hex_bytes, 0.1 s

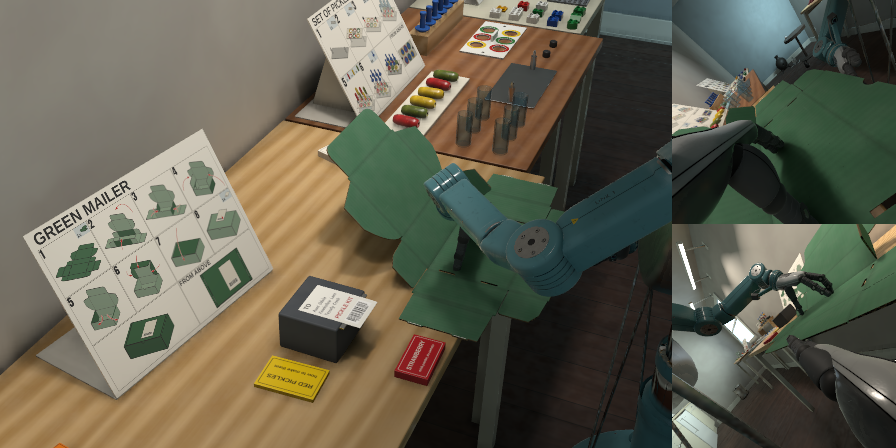R 530 1085 1428, 3 9 -100, -100 4 -3, 29, tips 54 104 74, 27 143 96, 4 153 102. L 251 1045 1481, 1 100 0, -39 0 -92, 96, tips 15 12 123, 21 -106 124, 4 -106 126. Base. Camera 1912, 0 55 83, 100 0 0

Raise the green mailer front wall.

89B8287EF8327D1821B1F800800800800800800800800800801802811800800800000800800800800800800800800800800800800
